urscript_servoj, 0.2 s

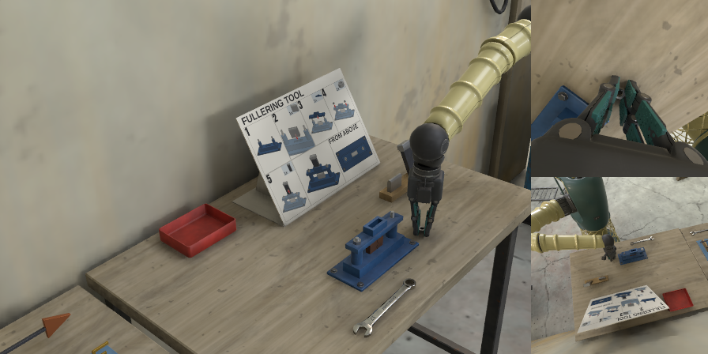R joints 123 34 60 121 -71 -69 -27, 600 -55 20, 0 0 -100, -98 -22 0, 12. Torso joints 455. Base. Camera 223 1330 988, 44 -74 -50, -87 -48 -5
servoj([2.1478, 0.5920, 1.0557, 2.1061, -1.2308, -1.2067, -0.4677])
rq_move(227)
set_torso([0.455])
set_base([0.000, 0.000, 0.0000])

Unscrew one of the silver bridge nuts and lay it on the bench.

servoj([2.1465, 0.5917, 1.0544, 2.1069, -1.2331, -1.2045, -0.4695])
rq_move(240)
set_base([0.000, 0.000, 0.0003])
